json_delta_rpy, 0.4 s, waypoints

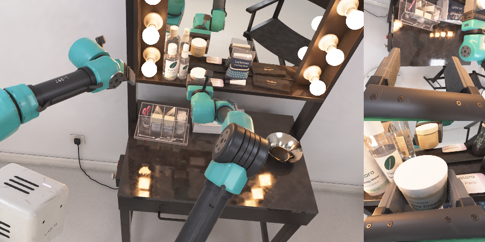R 790 -427 339, 99 -7 -7, -7 -100 1, 65. L 620 -128 479, 44 -39 -81, -18 -92 35, 74. Camera -173 -165 1173, 66 -15 -74, -11 -99 11

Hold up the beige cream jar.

{"right": {"position": {"x": -114.5, "y": 77.4, "z": 0.2}, "rotation": {"roll": 0.5, "pitch": -0.1, "yaw": 21.8}, "grip": 0.53}, "left": {"position": {"x": -22.1, "y": -77.6, "z": -48.2}, "rotation": {"roll": 14.8, "pitch": 12.7, "yaw": -14.4}}}
